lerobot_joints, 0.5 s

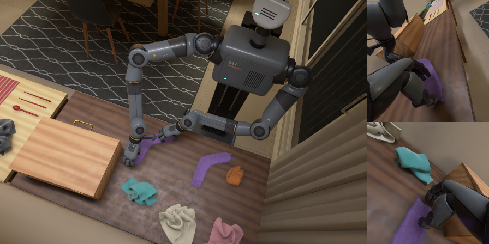R joints 55 75 -110 85 -13 -16 126, 554 -392 832, 2 0 -100, 100 -7 2, 54, tips 17 12 123, 27 82 125, 6 83 124, -16 82 121. L joints 43 0 -92 78 12 -47 52, 352 -273 832, 1 -3 -100, -52 85 -3, 52, tips 16 -13 123, 27 -81 125, 6 -81 124, -16 -81 121. Torso joints 772. Base. Camera 861 -95 2074, -45 -9 -89, -34 94 8
{"right_j1.pos": 54.7, "right_j2.pos": 74.7, "right_j3.pos": -110.3, "right_j4.pos": 85.4, "right_j5.pos": -13.0, "right_j6.pos": -16.2, "right_j7.pos": 126.4, "right_grip.pos": 56, "right_thumb_x.pos": 16.9, "right_thumb_y.pos": 11.5, "right_thumb_z.pos": 123.2, "right_index_x.pos": 26.7, "right_index_y.pos": 81.9, "right_index_z.pos": 124.9, "right_middle_x.pos": 5.6, "right_middle_y.pos": 82.6, "right_middle_z.pos": 124.4, "right_ring_x.pos": -15.8, "right_ring_y.pos": 82.4, "right_ring_z.pos": 121.4, "left_j1.pos": 43.3, "left_j2.pos": -0.5, "left_j3.pos": -92.0, "left_j4.pos": 77.5, "left_j5.pos": 11.5, "left_j6.pos": -46.7, "left_j7.pos": 52.5, "left_grip.pos": 54, "left_thumb_x.pos": 16.5, "left_thumb_y.pos": -12.8, "left_thumb_z.pos": 123.3, "left_index_x.pos": 26.7, "left_index_y.pos": -81.0, "left_index_z.pos": 124.5, "left_middle_x.pos": 5.6, "left_middle_y.pos": -80.7, "left_middle_z.pos": 124.3, "left_ring_x.pos": -15.6, "left_ring_y.pos": -81.0, "left_ring_z.pos": 120.9, "t1.pos": 771.8, "forward.pos": 0.0, "left.pos": 0.0, "turn_left.pos": 0.0}

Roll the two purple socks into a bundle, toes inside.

{"right_j1.pos": 53.2, "right_j2.pos": 72.9, "right_j3.pos": -109.5, "right_j4.pos": 83.2, "right_j5.pos": -13.1, "right_j6.pos": -15.8, "right_j7.pos": 126.4, "right_grip.pos": 56, "right_thumb_x.pos": 17.0, "right_thumb_y.pos": 11.2, "right_thumb_z.pos": 123.2, "right_index_x.pos": 26.9, "right_index_y.pos": 82.8, "right_index_z.pos": 124.9, "right_middle_x.pos": 5.6, "right_middle_y.pos": 82.8, "right_middle_z.pos": 124.4, "right_ring_x.pos": -16.0, "right_ring_y.pos": 82.2, "right_ring_z.pos": 121.4, "left_j1.pos": 42.2, "left_j2.pos": -1.5, "left_j3.pos": -92.7, "left_j4.pos": 74.5, "left_j5.pos": 10.5, "left_j6.pos": -44.7, "left_j7.pos": 52.7, "left_grip.pos": 54, "left_thumb_x.pos": 16.5, "left_thumb_y.pos": -12.6, "left_thumb_z.pos": 123.3, "left_index_x.pos": 27.0, "left_index_y.pos": -81.1, "left_index_z.pos": 124.6, "left_middle_x.pos": 5.6, "left_middle_y.pos": -80.6, "left_middle_z.pos": 124.2, "left_ring_x.pos": -16.0, "left_ring_y.pos": -81.2, "left_ring_z.pos": 121.0, "t1.pos": 771.8, "forward.pos": 0.0, "left.pos": 0.0, "turn_left.pos": 0.0}
